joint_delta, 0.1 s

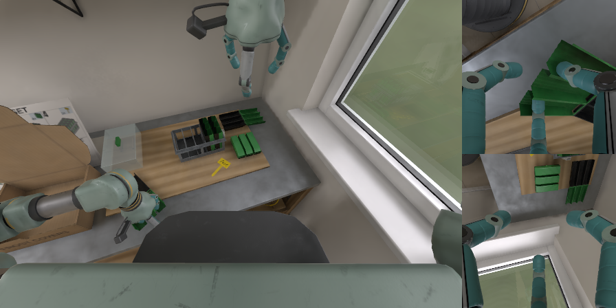R joints 129 18 -95 103 148 -112 134, 445 -41 488, 28 -8 -96, 93 -24 29, 75, tips 0 -46 147, 39 22 147, -39 23 147. L joints 32 63 -65 140 88 -110 36, 266 281 67, 0 1 -100, -34 94 1, 49, tips 0 32 147, 27 -15 146, -29 -18 147. Torso joints 472. Base. Head 0 54. Camera 98 2 678, 58 0 -81, 0 -100 0

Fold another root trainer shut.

R500500500501500500500501t500500500i500500500m500500500 L630364399462594298869498t500499500i501500500m501501500 B500500500 E500500
